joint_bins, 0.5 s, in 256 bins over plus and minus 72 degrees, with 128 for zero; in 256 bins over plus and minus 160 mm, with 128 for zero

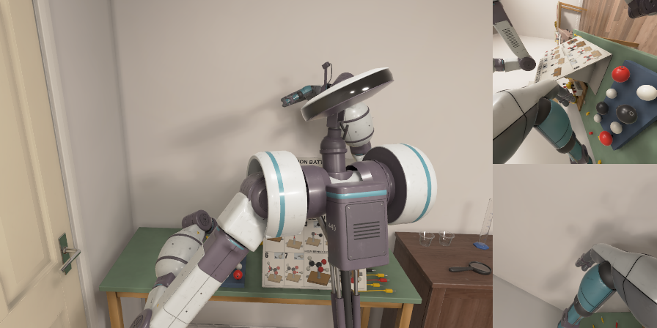R joints 80 25 -14 127 55 -100 105, 619 -55 710, 24 89 -38, 94 -31 -13, 119, tips 21 -14 152, 30 130 154, 6 130 155. L joints 3 41 2 131 -103 57 80, 507 211 151, 75 -19 -64, 24 97 -2, 119, tips 21 14 152, 34 -129 154, 9 -130 154. Torso joints 521. Base. Camera -762 471 926, 92 -24 -32, -25 -97 1

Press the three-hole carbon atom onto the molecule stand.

128 128 128 128 128 128 128 255 128 128 128 128 128 128 128 128 128 127 128 127 128 126 131 127 255 128 128 128 128 128 128 128 128 128 128 128 128 128
